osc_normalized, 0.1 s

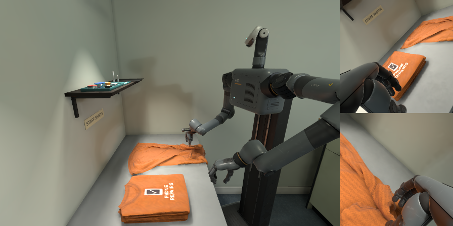R 346 -308 106, 1 1 -100, -16 -99 -1, 39, tips 17 19 124, 26 75 125, 6 75 125, -15 75 121. L 420 252 203, 7 -6 -100, -80 59 -9, 28, tips 17 -24 124, 26 -69 125, 6 -69 125, -15 -69 121. Base. Camera 808 785 722, -26 -92 -29, -96 27 -2

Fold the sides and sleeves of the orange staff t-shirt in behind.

[0.019, -0.070, -0.003, 0.000, 0.002, 0.067, 0.16, 0.000, 0.000, 0.000, 0.000, 0.000, 0.000, 0.000, 0.000, 0.000, 0.000, 0.000, 0.000, 0.000, 0.000, 0.000, 0.000, 0.000, 0.000, 0.41, 0.000, 0.000, 0.000, 0.000, 0.000, 0.000, 0.000, 0.000, 0.000, 0.000, 0.000, 0.000, 0.000, 0.000, 0.000]
